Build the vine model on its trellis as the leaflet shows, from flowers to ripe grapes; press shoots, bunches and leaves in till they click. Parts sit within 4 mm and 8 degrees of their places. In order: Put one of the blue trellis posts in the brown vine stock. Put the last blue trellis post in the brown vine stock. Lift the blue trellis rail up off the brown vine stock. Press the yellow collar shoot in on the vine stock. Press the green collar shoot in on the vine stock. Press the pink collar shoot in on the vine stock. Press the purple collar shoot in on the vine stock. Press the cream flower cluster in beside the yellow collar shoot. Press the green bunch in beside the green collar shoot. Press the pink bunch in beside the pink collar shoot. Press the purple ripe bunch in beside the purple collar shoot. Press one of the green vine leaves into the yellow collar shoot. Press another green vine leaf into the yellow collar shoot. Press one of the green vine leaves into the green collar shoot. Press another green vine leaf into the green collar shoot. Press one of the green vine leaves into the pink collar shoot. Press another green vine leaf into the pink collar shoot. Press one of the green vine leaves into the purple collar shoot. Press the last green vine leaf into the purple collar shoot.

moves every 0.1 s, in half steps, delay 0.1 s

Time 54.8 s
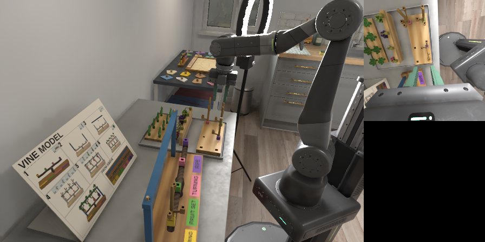C530 R548609490500600499592500461032e602516427

R545532624502570500500
R541532615502564498500
R531540590504550497500
R520548562504534499500
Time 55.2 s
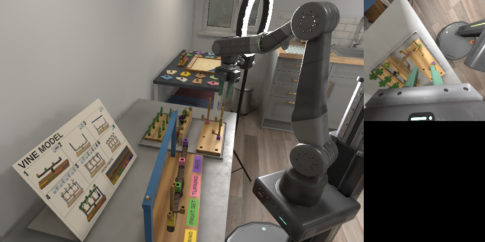C530 R557616515500600499563499422032e596520442

R509544531502516500500
R502532512502506500500
R500516502
hold
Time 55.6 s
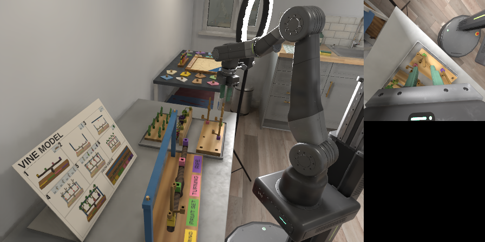C530 R559624521500600499553500415032e594522447

hold
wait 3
R499500496
hold
hold
